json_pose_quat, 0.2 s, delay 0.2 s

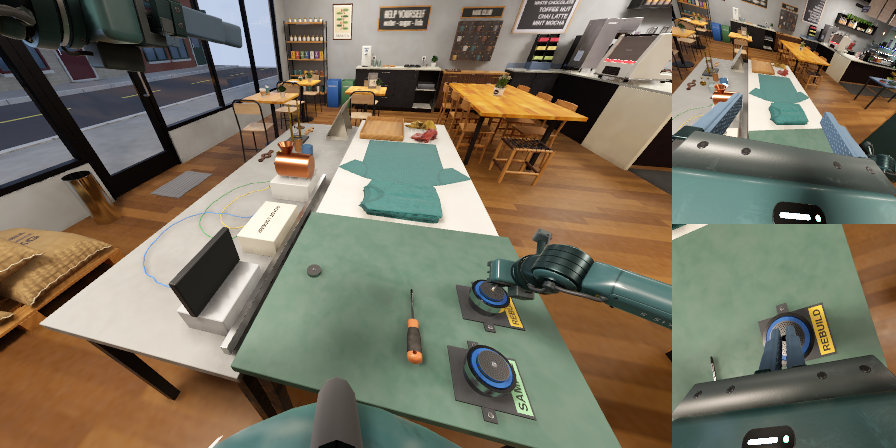R 479 -400 103, 52 -15 -84, -29 -96 0, 8. L 491 176 575, 87 -47 -17, -47 -88 1, 110. Base. Camera 115 0 570, 79 0 -62, 0 -100 0
{"right": {"position": [0.479, -0.400, 0.103], "rotation": [0.038, 0.950, -0.140, 0.278], "gripper": 0.008}, "left": {"position": [0.491, 0.176, 0.575], "rotation": [0.159, 0.741, -0.184, 0.625], "gripper": 0.110}, "base": [0.000, 0.000, 0.000]}

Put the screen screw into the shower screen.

{"right": {"position": [0.479, -0.400, 0.094], "gripper": 0.001}}
